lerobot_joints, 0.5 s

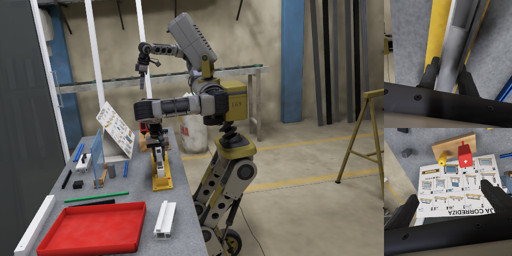R joints 4 119 18 109 -68 92 -156, 364 -402 1131, 21 -14 -97, 1 99 -14, 110. L joints 91 4 -113 105 85 -68 12, 314 -35 802, 0 1 -100, 100 0 0, 32. Torso joints 372. Base. Camera 312 1485 1436, -11 -95 -31, -99 14 -8
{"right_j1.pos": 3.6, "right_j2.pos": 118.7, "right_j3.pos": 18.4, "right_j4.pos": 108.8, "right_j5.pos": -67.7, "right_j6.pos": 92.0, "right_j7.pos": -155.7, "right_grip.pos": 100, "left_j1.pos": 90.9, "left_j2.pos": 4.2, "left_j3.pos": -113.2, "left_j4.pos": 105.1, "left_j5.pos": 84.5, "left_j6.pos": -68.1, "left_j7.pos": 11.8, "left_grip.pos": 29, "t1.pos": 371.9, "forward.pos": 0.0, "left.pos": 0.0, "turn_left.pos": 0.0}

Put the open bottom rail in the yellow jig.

{"right_j1.pos": 3.6, "right_j2.pos": 118.7, "right_j3.pos": 18.4, "right_j4.pos": 108.8, "right_j5.pos": -67.7, "right_j6.pos": 92.0, "right_j7.pos": -155.6, "right_grip.pos": 100, "left_j1.pos": 88.8, "left_j2.pos": 4.9, "left_j3.pos": -114.8, "left_j4.pos": 104.9, "left_j5.pos": 81.6, "left_j6.pos": -65.9, "left_j7.pos": 12.1, "left_grip.pos": 20, "t1.pos": 372.0, "forward.pos": 0.0, "left.pos": 0.0, "turn_left.pos": 0.0}
